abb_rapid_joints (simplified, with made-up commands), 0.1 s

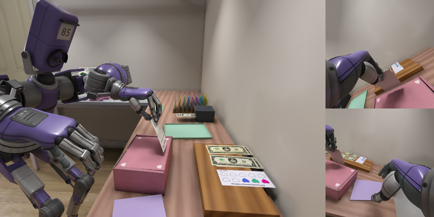R joints 141 68 -88 85 102 -52 11, 645 -321 971, 19 32 -93, 96 16 25, 64, tips 15 8 125, 21 86 125, 4 87 126, -13 87 122. L joints 139 4 -91 80 35 -92 91, 686 -55 975, 49 11 -86, -83 -24 -50, 0, tips 15 -40 124, 21 -50 126, 4 -52 125, -12 -49 121. Torso joints 244. Base. Camera 909 -542 1170, -35 89 -29, 93 37 0
T_ROB_R: MoveAbsJ [141.0,67.9,-88.0,85.2,101.7,-51.9,10.6], v10, fine, tool0;
T_ROB_R: g_MoveTo 63.7;
T_ROB_R: Set_thumb [14.9,7.9,124.8];
T_ROB_R: Set_index [21.3,86.3,125.2];
T_ROB_R: Set_middle [3.9,86.9,125.8];
T_ROB_R: Set_ring [-12.8,87.0,121.6];
T_ROB_L: MoveAbsJ [139.5,3.9,-91.3,80.2,34.8,-91.9,90.7], v10, fine, tool0;
T_ROB_L: g_MoveTo 0.0;
T_ROB_L: Set_thumb [15.0,-40.2,124.1];
T_ROB_L: Set_index [20.5,-50.4,125.6];
T_ROB_L: Set_middle [4.5,-52.3,125.1];
T_ROB_L: Set_ring [-12.0,-49.4,120.6];
Set_torso [243.5];
Set_base [0.0,0.0,0.0];

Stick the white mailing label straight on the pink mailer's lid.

T_ROB_R: g_MoveTo 63.4;
T_ROB_R: Set_thumb [14.9,7.5,124.8];
T_ROB_R: Set_index [21.3,86.9,125.3];
T_ROB_R: Set_middle [3.7,87.5,125.4];
T_ROB_R: Set_ring [-12.8,87.2,121.6];
T_ROB_L: MoveAbsJ [138.3,3.4,-91.9,80.9,33.8,-92.9,92.1], v80, fine, tool0;
T_ROB_L: Set_thumb [17.5,-50.8,120.5];
T_ROB_L: Set_index [20.3,-42.9,123.0];
T_ROB_L: Set_middle [4.6,-49.0,123.9];
Set_base [0.0,-0.1,0.0];
